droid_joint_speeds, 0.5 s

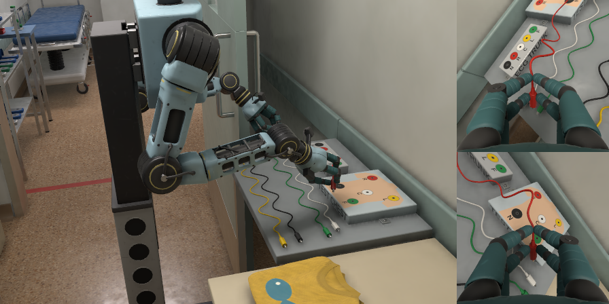R joints -28 6 -4 126 16 -51 35, 428 -174 111, 71 25 -66, 65 -61 46, 0, tips 19 -7 131, 19 8 132, -19 12 131, -19 -12 131. L joints -34 4 7 130 36 -58 20, 380 194 104, 62 -38 -69, -74 -57 -35, 0, tips 18 7 132, 19 -8 132, -19 -11 131, -19 12 131. Torso joints 847. Base. Camera -62 -1286 750, 17 89 -42, 98 -21 -5

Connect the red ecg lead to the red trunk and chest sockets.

[0.21, -0.11, -0.10, -0.45, 0.35, 0.75, 0.01, 1.00, 0.000, 0.000, 0.000, 0.000, 0.000, 0.000, 0.000, 0.000, 0.000, 0.000, 0.000, 0.000, 0.12, -0.02, 0.00, -0.32, 0.74, 0.48, -0.36, 1.00, 0.000, 0.000, 0.000, 0.000, 0.000, 0.000, 0.000, 0.000, 0.000, 0.000, 0.000, 0.000, 0.000, 0.000, 0.000, 0.000]
